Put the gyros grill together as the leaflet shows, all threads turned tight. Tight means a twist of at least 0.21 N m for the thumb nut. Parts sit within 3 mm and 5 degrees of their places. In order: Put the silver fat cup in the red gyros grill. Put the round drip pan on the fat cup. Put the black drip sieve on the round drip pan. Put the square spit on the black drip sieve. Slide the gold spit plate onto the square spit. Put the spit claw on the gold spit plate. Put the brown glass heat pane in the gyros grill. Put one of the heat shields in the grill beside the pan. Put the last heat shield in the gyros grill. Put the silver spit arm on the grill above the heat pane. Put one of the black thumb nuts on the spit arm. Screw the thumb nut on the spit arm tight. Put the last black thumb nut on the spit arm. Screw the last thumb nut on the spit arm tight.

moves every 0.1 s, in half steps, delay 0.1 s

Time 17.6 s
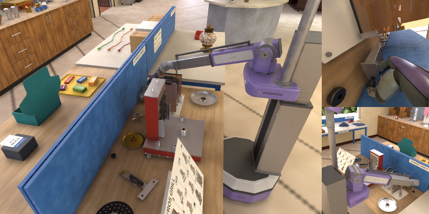C536 R475735651438577514478500403028t515523622i526566623m508568623r492528565l483531557e529686659

R517396489499508501500
R521384487497510500500
R520382489497510500500
R520382489499508501500
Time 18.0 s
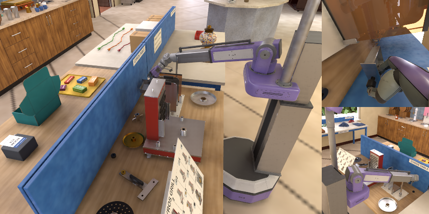C536 R478715648438577517472499404028t515523622i527566623m508568623r492528565l483531556e534670656

R518384490500508500500
R518382490499508501500
R518382490499508501500
R518384487499508501500t510544477
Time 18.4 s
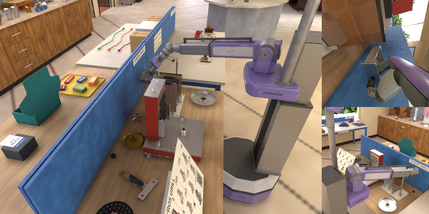C536 R481692646439577521466499406028t515523622i527566623m508568623r492528565l483531556e539650651

R519386482499510501500
R520394463499518501500
R522406439497526500500
R523430412496532501500
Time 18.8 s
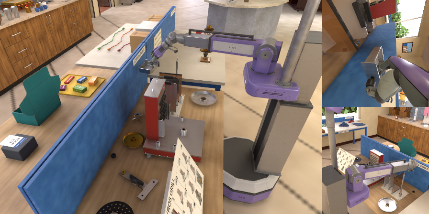C536 R485671641442577527457499410028t517523622i527566623m508567622r492528565l483531556e545631645

R523452398497536503500
R525468388497538503500
R523472387497540503500
R523474390496538504500
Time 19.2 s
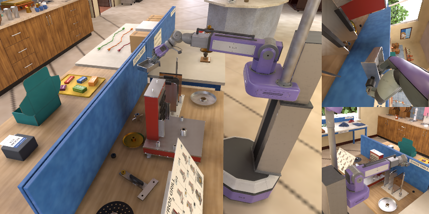C536 R489662622450577539436497423028t518523622i527566623m508567622r492528565l483531556e553623621

R520476395496536504500
R517482418497528503500
R513486445497520503500
R507492473
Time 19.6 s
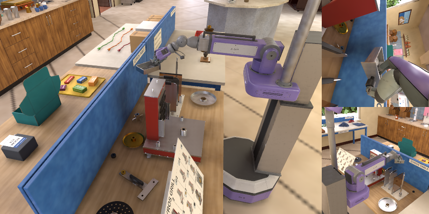C536 R493658603458577549421495439028t518523622i527566623m508567622r492528565l483531556e559620596

hold
hold
hold
hold
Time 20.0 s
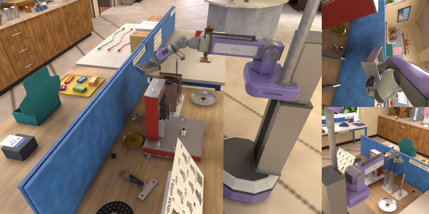C536 R493658601459577549419494442028t518523622i527566623m508567622r492528565l483531556e560620592

hold
R501496501500502500500
R503498503
hold
hold
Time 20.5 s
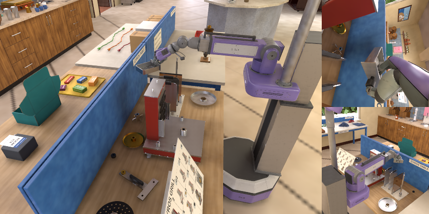C536 R493658601460577550419495442028t518523622i527566623m508567622r492528565l483531556e560620592

hold
B498501500
B491502500
B481505500
B471507500
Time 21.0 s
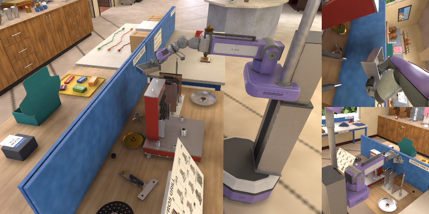C536 R494658601460577550419495442028t518523622i527566623m508567622r492528565l483531556e561620591

R507494499 B462510501
B453512501
B445514501
B439515500
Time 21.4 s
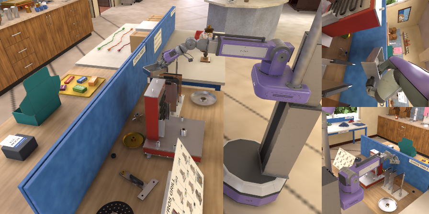C536 R508658593460577550419495442028t518523622i527566623m508567622r492528565l483531556e575619584

Rt506544476i493473491m497480491 B435516500
B431517501
B429518501
B429518501
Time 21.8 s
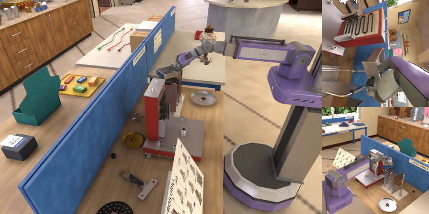C536 R532658581460577550419495442028t518524622i522567623m506567622r492528565l483531556e598620572

Rt503543477m500482492 B431518501
B434517501
B438516501
Rt501543477 B444514500
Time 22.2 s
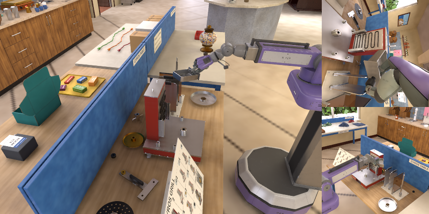C536 R558658567460577550419495442028t520524622i520568623m506566622r492528565l483531556e624620558

B452512500
B460510500
B468508501
B478506501
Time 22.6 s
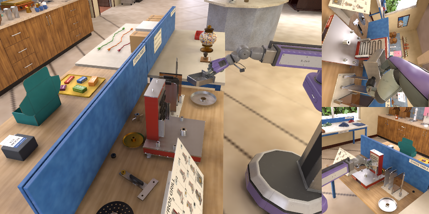C536 R577658558459577550419495442028t517524622i520567623m506567623r492528565l483531556e643620549

Rt503543477 B488503500
hold
hold
hold
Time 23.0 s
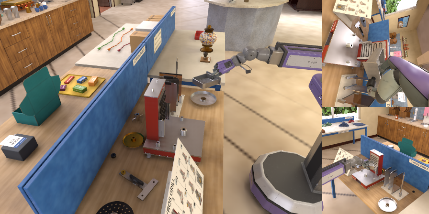C536 R583658555459577550419495442028t515524622i520567623m506567623r492528565l483531556e649620546

hold
Rt506543478i500473491m499479490
hold
Ri498475492
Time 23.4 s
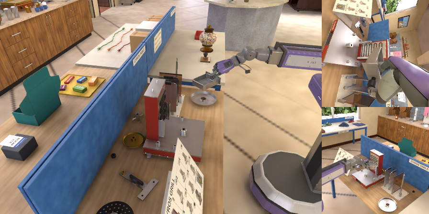C536 R583658555460577550419495442028t513524622i522567623m507568623r492528565l483531556e649620546

Rt510543478i494479493m497477489
hold
Rt515543478i496478493m496475489
R504500499
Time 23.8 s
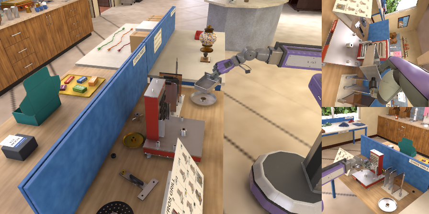C536 R583658555460577550419495442027t507525621i524565623m509570623r492528565l483531556e649620546

R510514485499506501500t516543478i496477493
R517532469499514501500m501478490
R524554448500522503500i496474492m502480491
R533572434500526503500
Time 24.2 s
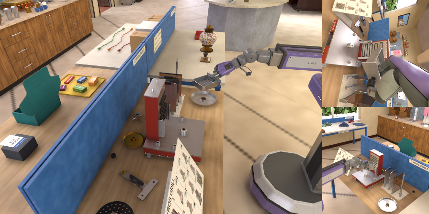C536 R584661552461577551417495445028t517523622i523567623m503567623r492528565l483531556e650622542

R536578425499528504500t504544477
R537580427497530503500
R534580427497530503500
R536580428499530501500
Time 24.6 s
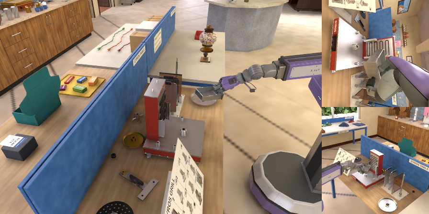C536 R591677538471576557408493462028t517524622i521568623m504567623r492528565l483531556e655635525

R536578428499530501500
R536580428497532503500t504544478
R533580428497532503500
R533580428497530503500
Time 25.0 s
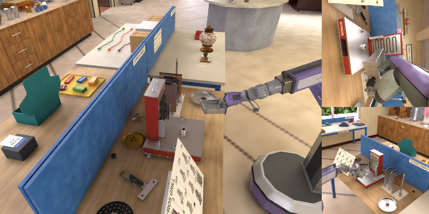C536 R598693524482576562402492482028t517524622i521568623m504567623r492528565l483531556e657649508

R534578430497530503500t504543478
R536580428497530503500
R533580428499530501500
R530582431499530501500
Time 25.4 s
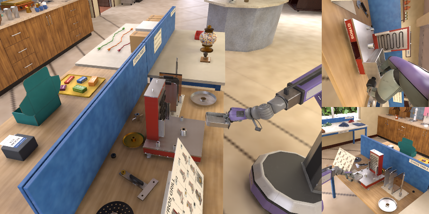C536 R605710509494577564401490503028t515524622i521567623m504567623r492528565l483531556e657663490

R522586436497528500500
R513592442497528500500
R500590452499524501500
R489580463499520501500t504543478
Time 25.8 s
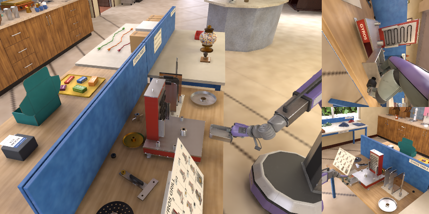C536 R610728496506577563403489522028t514524622i521567623m504567623r492528565l483531556e654679473

R480550483
R476522498500504500500
R483502506
hold
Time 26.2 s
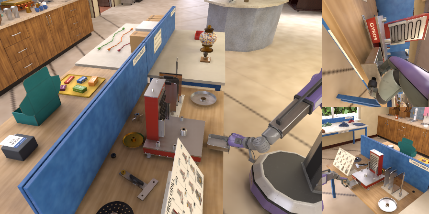C536 R606739492511577563406489531028t510524621i521567623m504569623r492528565l483531556e647690467

R500496500499500501500t510542479i499474492m501478490
hold
hold
R494496503t511543479i496477493m498476489
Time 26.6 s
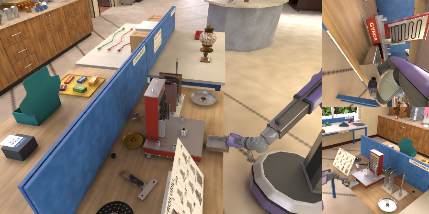C536 R605740492512577562406489531028t509524621i525566623m507569623r492528565l483531556e646690467

R484496504500498503500
R476498507t513543478
R473498507499498501500
R466498508t513544478i494478493m502478490
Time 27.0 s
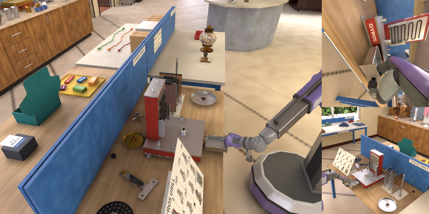C536 R603740492510578562406488531028t510524622i527565623m504569623r492528565l483531556e644690467

R456496510
R443498514
R433498515i494476492m498478490
R432498517
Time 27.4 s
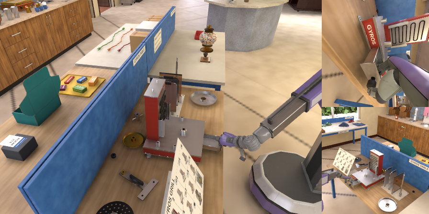C536 R594740494511578562405489531028t514524622i527566623m507568623r492528565l483531556e636690469

R438498514
R458498511
hold
Rt510544477i494475492m501480491
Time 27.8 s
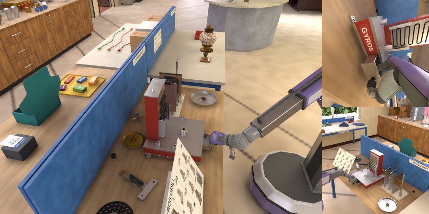C536 R582740497511578562405489530028t514523622i526566623m504568623r492528565l483531556e624691471

hold
hold
hold
hold
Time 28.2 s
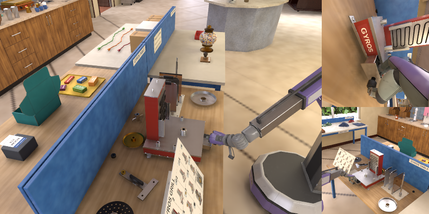C536 R581740497510578562405489530029t514524622i521567623m505568623r492528565l483531556e624691471

hold
R500494500
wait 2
Rt510543479
Rt505522493i500488497m500490496r500500499
Rt500499500i500501500m500501500r500501500l500500499
Rr499500500l499500500
Ri499501500m500501500r500500499l500500501
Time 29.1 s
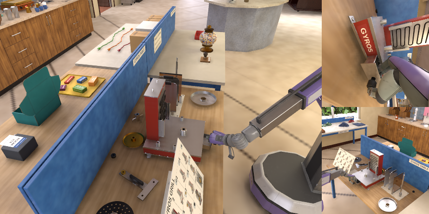C536 R581740497510578562405489530030t513523622i522567623m505569623r492528565l483531556e624691471

Rt500500499r500499500l500500501
Rt500500499i500501500m500501500
Rt501496500i500506500m500505500r500500501l501500502
Rt502495500i501508500m501509500r500500503l500501505
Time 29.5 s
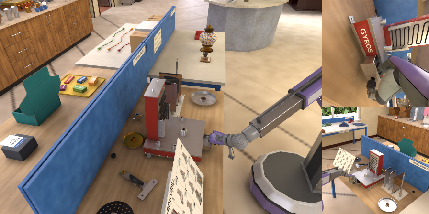C536 R581740497510578562405488530035t513520622i521569623m505571623r492528565l483531557e624691471

Rt502493500i501510499m501511499r499502507l500500506
Rt501493500i502510500m501511500r499502507l499501510
Rt500492500i502510500m501511500r499501505l500501506
Rt500493500i501509500m501509500r500501503l500500503
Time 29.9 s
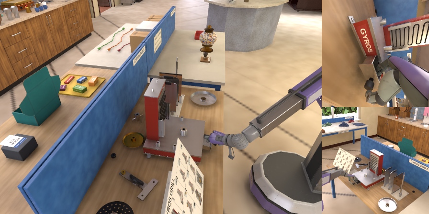C536 R581740497510578562405488530054t515513622i523581623m506583623r492530573l482531564e624691470

Rm500505500r500501503l500501502
Rm500501500r500501503l500501502
Rm500498500r500501503l500501502
Rl500500504
R504496501500498508500m500499500
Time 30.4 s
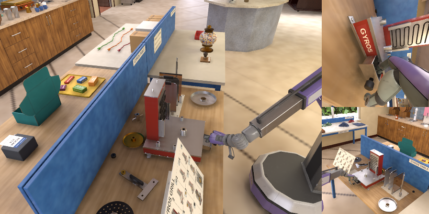C536 R581740497510578562405488530066t515507622i523588623m506589623r491531577l482532568e624691471

R508490503501494521500
R511486503501492533500
R511486503501490538500
R511488503501490538500
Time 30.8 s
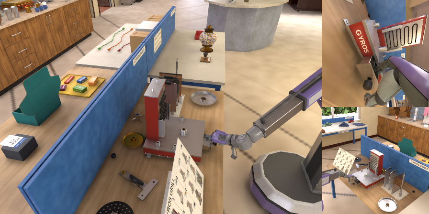C536 R582738497496578563407473527066t515507622i523588623m506588623r492531578l482532570e630692471

R511488503501490538500
R510488504501492538500
R510488504501492538500
R507488504501492535500
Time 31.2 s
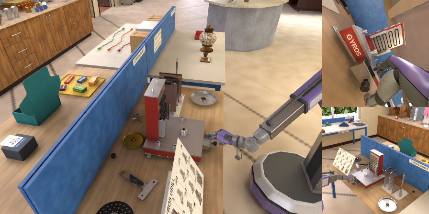C536 R583736497472573562416450521066t515507622i523588623m506588623r492531578l482532570e640698474

R499490504501492530500
R484494507500494520500
R470496510
R460498511
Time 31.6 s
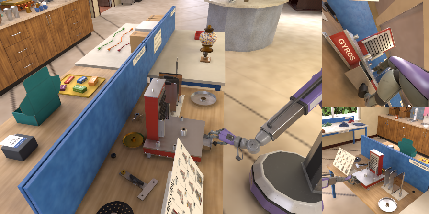C536 R581734498456566561425436517066t515507622i523588623m506588623r492531578l482532570e645703476

R456498512
R458498511
R462498510
R472498508t501501501
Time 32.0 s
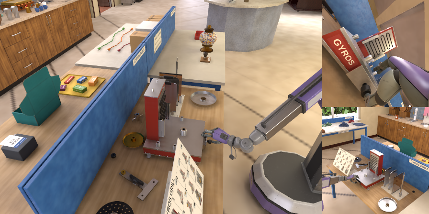C536 R572734500457566561425436517066t515507622i523588623m506588623r492531578l482532570e637704477

R479498507
R487498504
hold
hold
